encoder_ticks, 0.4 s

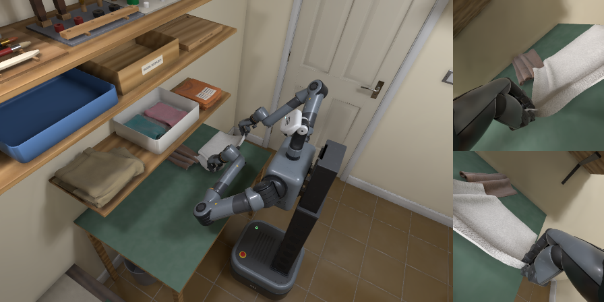R joints 7 132 -37 142 49 -23 79, 437 -349 103, -8 -1 -100, 100 -2 -8, 0, tips 16 33 123, 24 49 124, 6 49 125, -13 48 121. L joints 51 44 -65 136 32 -100 88, 443 15 105, -7 0 -100, -100 3 7, 0, tips 17 -40 123, 24 -57 125, 6 -57 125, -13 -49 121. Torso joints 557. Base. Camera -58 998 1365, 29 -64 -71, -88 -47 7
2127,3545,1625,3663,2601,1792,2945,0,16,33,123,24,49,124,6,49,125,-13,48,121,2625,2553,1312,3596,2414,908,3044,0,17,-40,123,24,-57,125,6,-57,125,-13,-49,121,557,0,0,2048

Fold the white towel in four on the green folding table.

2121,3543,1627,3662,2593,1791,2950,0,21,65,109,22,28,115,6,38,119,-13,48,121,2628,2557,1307,3597,2415,913,3048,0,21,-71,107,23,-37,116,6,-45,119,-13,-49,121,593,0,0,2048
